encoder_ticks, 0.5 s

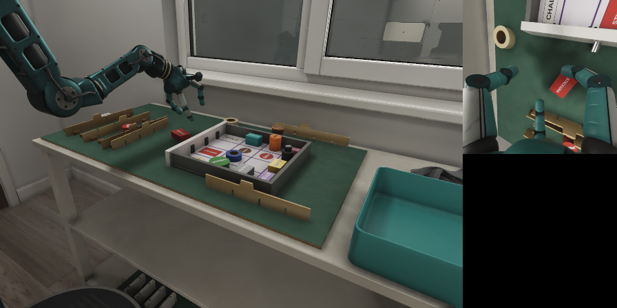R joints 0 13 96 -26 -49 -152, 597 -59 105, 39 -15 -91, -85 34 -41, 82, tips 0 -49 152, 43 25 152, -43 25 152. Torso joints 683. Base. Camera -162 -692 407, 77 47 -43, 53 -85 1
2048,2196,3139,1750,1488,314,82,0,-49,152,43,25,152,-43,25,152,683,0,0,2048

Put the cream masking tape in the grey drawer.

2130,2493,2816,1865,1306,258,82,0,-49,152,42,25,153,-42,25,153,683,0,0,2048
